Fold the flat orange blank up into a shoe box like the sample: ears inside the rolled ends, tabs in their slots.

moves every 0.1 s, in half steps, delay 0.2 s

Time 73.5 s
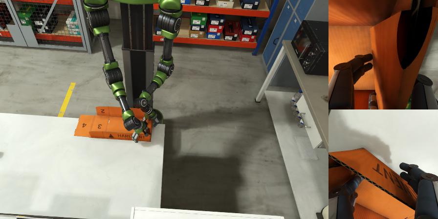C550 R480876493499600500427500432082t500450646i512548648m488548647e433790555 L497881523501600495599498487046t500532646i512469647m488469647e521807601

R472496500495500505500t500483497 Lt500495500m500505500
R472498502493500507500t500490497m500506498 Lt500499500m500505500
R472498502493500507500t500498499 L500498500500496500500t500489497i500509498m500508498
R472498504493500509500t500502501 Lt500478492i500518496m500516495
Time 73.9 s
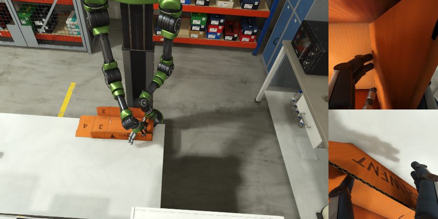C550 R475876493497600497426496432126t500424645i512572647m488574647e431792558 L497881523501600495599498488041t500528646i512469647m488472647e521807601

R470500504493500509500t500503501i500501500 L500498500500496502500t500470487i500523493m500522492
R472498504491500509500 L500498502500496502500t500478490
R470500504491500509500 L500498502500496502500t500484494i500517494m500518494
R472500504491500509500 L500498502500496502500t500486495i500517494
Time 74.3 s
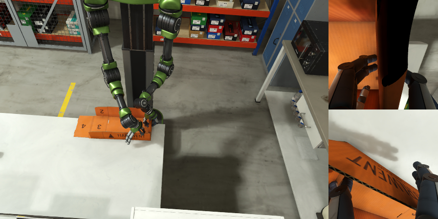C550 R471875492493600493427490433126t500424645i512574646m488574646e429795561 L497880522501600495599499490009t500510640i512483644m488485643e521807601

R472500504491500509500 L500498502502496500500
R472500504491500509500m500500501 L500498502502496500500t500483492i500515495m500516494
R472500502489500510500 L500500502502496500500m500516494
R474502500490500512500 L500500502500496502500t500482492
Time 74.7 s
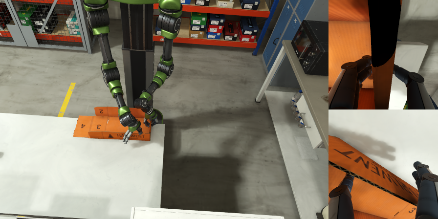C550 R466876493488599489427483433126t500425646i512574646m488574646e427797565 L497880522500600496600500492006t500510641i512486643m488488644e520807601

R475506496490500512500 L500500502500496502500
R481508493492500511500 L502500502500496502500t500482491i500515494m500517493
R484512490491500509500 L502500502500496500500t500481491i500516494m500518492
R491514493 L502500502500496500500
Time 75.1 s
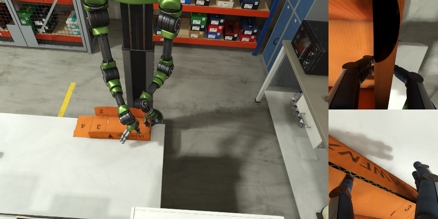C550 R462876492482597483429475434126t500425646i512574646m488574647e427798568 L497880523499600496600501494005t500509642i512487644m488488644e520807600

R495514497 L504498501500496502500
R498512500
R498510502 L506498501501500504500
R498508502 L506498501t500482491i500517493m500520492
